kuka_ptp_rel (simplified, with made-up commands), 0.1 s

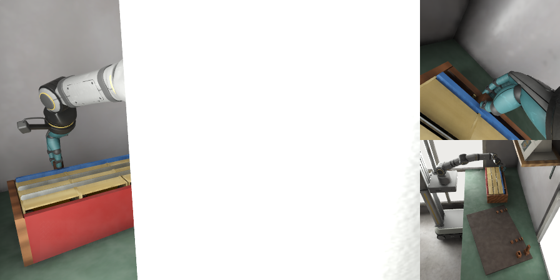R joints 12 58 41 54 -54 47 33, 691 77 143, -3 0 -100, 100 -5 -3, 9, tips 13 28 104, 21 49 105, 5 50 104. Torso joints 584. Base. Camera -86 197 428, 74 -60 -30, -63 -78 2

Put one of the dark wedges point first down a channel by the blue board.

PTP_REL {A1 0.01, A2 -0.07, A3 0.05, A4 -0.05, A5 0.06, A6 0.11, A7 -0.08}
GRIP(11.3)
SET_index({index_x -0.2, index_y 1.0, index_z 0.0})
